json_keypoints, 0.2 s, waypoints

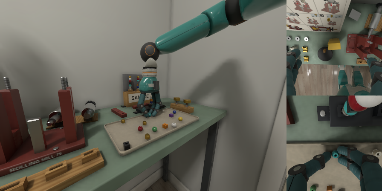R 467 -285 800, -1 0 -100, 4 -100 0, 12, tips 0 -15 145, 12 14 146, -12 14 146. L 509 225 1079, 0 0 -100, 0 -100 0, 126, tips 0 75 145, 12 -74 147, -12 -74 147. Base. Head -34 10. Camera 169 -52 944, 81 -55 -18, -56 -83 0
{"right": {"points": [467.4, -285.7, 920.5, 466.1, -269.4, 800.5, 467.5, -301.5, 800.4], "thumb": [0.0, -14.9, 145.2], "index": [11.5, 14.2, 146.3], "middle": [-11.5, 14.3, 146.5]}, "left": {"points": [508.8, 225.5, 1199.2, 508.8, 152.4, 1079.3, 508.8, 298.5, 1079.2], "thumb": [0.0, 75.1, 145.4], "index": [11.5, -74.0, 146.6], "middle": [-11.5, -74.0, 146.6]}, "base": [0.0, 0.0, 0.000], "head": [-0.599, 0.183]}

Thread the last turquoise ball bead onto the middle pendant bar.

{"right": {"points": [467.4, -286.0, 918.1, 466.2, -273.6, 798.1, 467.2, -298.2, 798.1], "thumb": [0.0, -11.2, 145.2], "index": [11.5, 10.6, 146.2], "middle": [-11.5, 9.8, 146.4]}, "left": {"points": [509.1, 225.3, 1199.2, 509.2, 152.2, 1079.2, 509.2, 298.3, 1079.2]}}
